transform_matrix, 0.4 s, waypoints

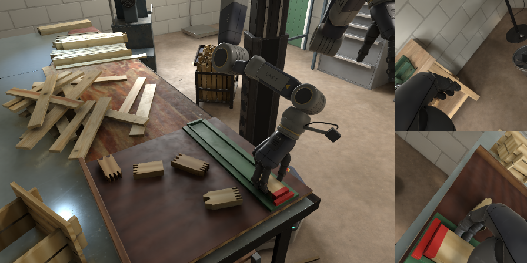R 558 -243 45, 0 1 -100, 36 -93 -1, 42, tips 15 16 125, 24 73 126, 6 73 125, -10 42 56, -22 42 51. L 509 13 325, 0 0 -100, -100 0 0, 96, tips 15 12 123, 21 -106 124, 4 -106 125, -13 -107 122, -28 -104 102. Base. Camera 1075 -525 599, -82 14 -56, 19 98 -3
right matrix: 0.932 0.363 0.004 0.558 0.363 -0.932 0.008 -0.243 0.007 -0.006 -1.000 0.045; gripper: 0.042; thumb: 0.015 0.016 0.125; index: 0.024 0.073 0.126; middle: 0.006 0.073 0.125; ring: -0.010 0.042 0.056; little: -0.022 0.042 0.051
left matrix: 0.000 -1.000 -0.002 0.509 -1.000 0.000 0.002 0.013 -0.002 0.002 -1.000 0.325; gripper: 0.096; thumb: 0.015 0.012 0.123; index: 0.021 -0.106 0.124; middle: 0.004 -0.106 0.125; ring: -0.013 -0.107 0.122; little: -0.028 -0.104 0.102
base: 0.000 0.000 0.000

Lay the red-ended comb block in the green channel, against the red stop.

right matrix: 0.934 0.356 -0.004 0.558 0.356 -0.934 0.000 -0.243 -0.004 -0.002 -1.000 0.044; gripper: 0.055; thumb: 0.015 0.007 0.125; index: 0.024 0.083 0.126; middle: 0.006 0.083 0.125; ring: -0.010 0.043 0.057; little: -0.022 0.041 0.053
left matrix: 0.000 -1.000 -0.001 0.509 -1.000 0.000 0.001 0.012 -0.001 0.001 -1.000 0.325
